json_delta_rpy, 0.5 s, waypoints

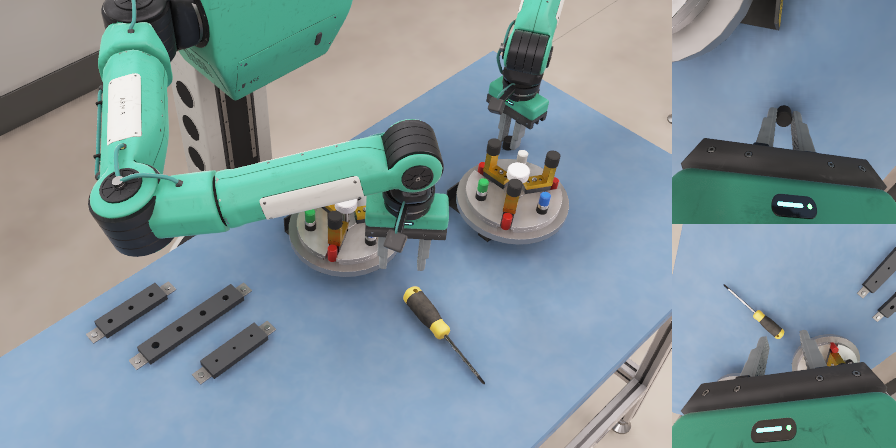R 634 -181 198, 0 0 -100, -71 -71 0, 44. L 455 304 22, 0 -1 -100, -100 0 0, 21. Base. Camera 1135 -741 1116, -50 43 -75, 66 75 0

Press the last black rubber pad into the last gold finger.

{"right": {"position": {"x": -0.1, "y": 0.5, "z": 0.1}, "rotation": {"roll": 0.0, "pitch": -0.1, "yaw": 0.0}}, "left": {"position": {"x": -3.5, "y": -21.2, "z": 34.5}, "grip": 0.00}, "base": {"forward": 0.1, "left": -0.2, "turn_left": 0.0}}
